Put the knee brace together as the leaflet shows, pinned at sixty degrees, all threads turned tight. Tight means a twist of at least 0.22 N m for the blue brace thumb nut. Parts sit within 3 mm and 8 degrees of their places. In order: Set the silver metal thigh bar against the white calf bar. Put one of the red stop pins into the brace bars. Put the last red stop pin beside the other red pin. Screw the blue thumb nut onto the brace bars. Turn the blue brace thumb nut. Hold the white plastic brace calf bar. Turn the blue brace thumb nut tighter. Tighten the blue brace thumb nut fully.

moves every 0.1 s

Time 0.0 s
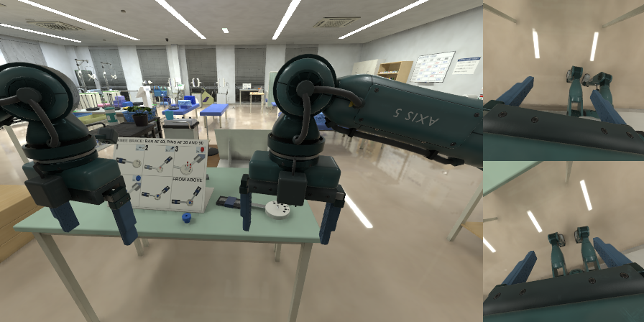C525 R517562307500600500598500478110e587525288 L441564307500600499598500478110e380513265 E513524

hold
R500498500 L500498500
R500494500e500494500 L500494500e500494500
R500488500e500488500 L500488500e500488500
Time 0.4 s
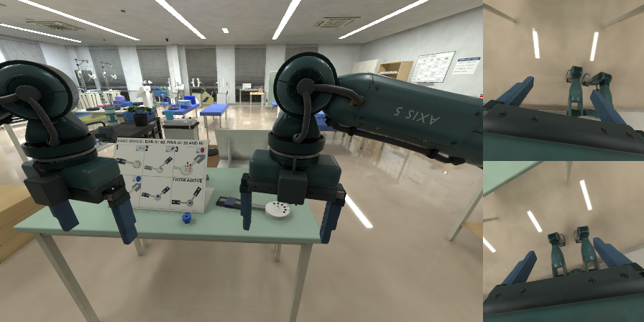C525 R517561307500600500598500478110e587526288 L441563307500600499598500478110e380514265 E513524

R500482500e500482500 L500483500e500482500
R500478500e500479500 L500478500e500479500
R500473500e499475500 L500473500e501476499
R500474500e499476500 L500473500e501476499
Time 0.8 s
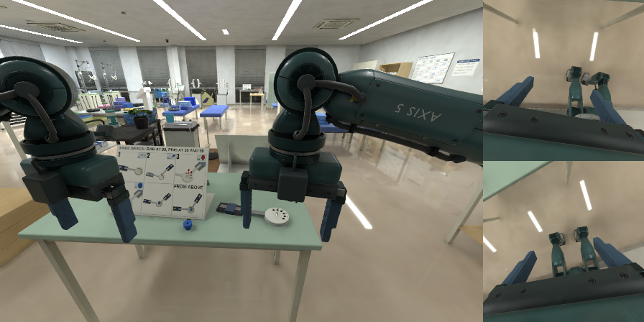C525 R517560307500600500598500478110e587526287 L441562307500600499598500478110e380514265 E513524

R500477500e499477500 L500477500e500478500
R500479500e500478500 L500479500e500478500
R500479500e500478500 L500479500e500478500
R500478500e500478500 L500478500e500478500
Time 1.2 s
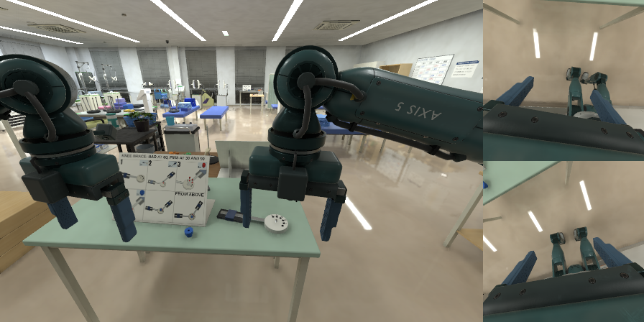C525 R517560307500600500598500478110e587525287 L441562307500600499598500478110e381514264 E513524

R500478500e500478500 L500478500e500478500
R500479500e500479500 L500479500e500479500
R500479500e500480500 L500479500e500479500
R500479500e500480500 L500479500e500479500
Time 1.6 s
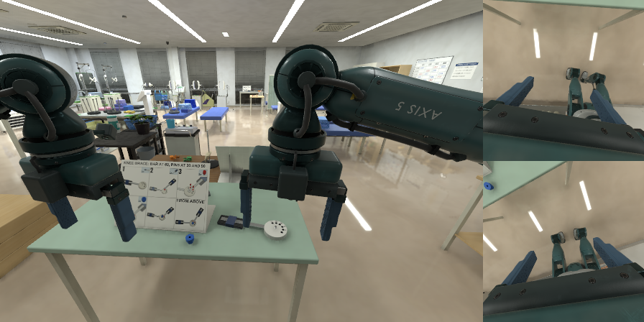C525 R517560307500600500598500478110e587525287 L441562307500600499598500478110e381514264 E513524

R500479500e500479500 L500479500e500479500
R500481500e500479500 L500481500e500480500
R500481500e500480500 L500481500e500480500
R500481500e500480500 L500481500e500480500
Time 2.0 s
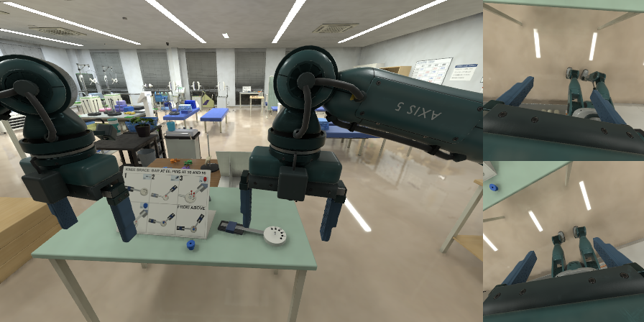C525 R517560307500600500598500478110e587525287 L441562307500600499598500478110e381514264 E513524

R500480500e500480500 L500480500e500480500
R500481500e500480500 L500481500e500480501
R500484500e501482501 L500484500e499481501
R500490500e501487501 L500490500e499486501
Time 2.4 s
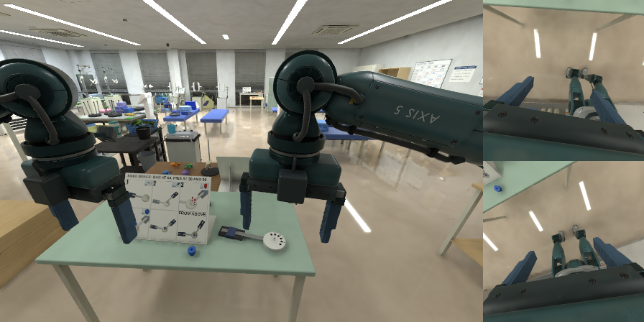C525 R517561307500600500598500478110e587525288 L441563307500600499598500478110e380513265 E513524

L500496500e499494501
R500499500
hold
hold
hold
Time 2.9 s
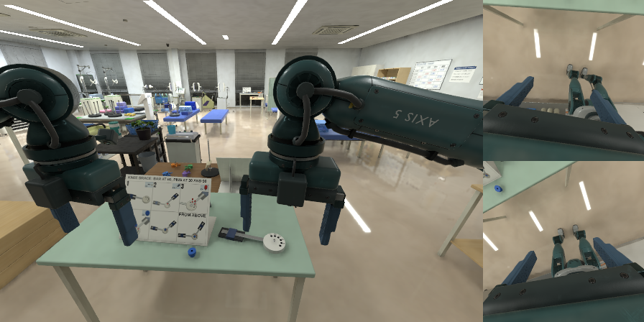C525 R517562307500600500598500478110e587525288 L441564307500600499598500478110e380514265 E513524

hold
B500501499
B500503497
B499506495
B499508493
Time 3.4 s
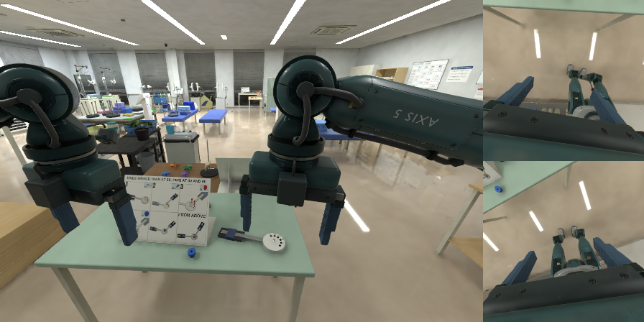C525 R517562307500600500598500478110e587525288 L441564307500600499598500478110e380514264 E513524

B498510491
B498512488
B498515486
B498517485
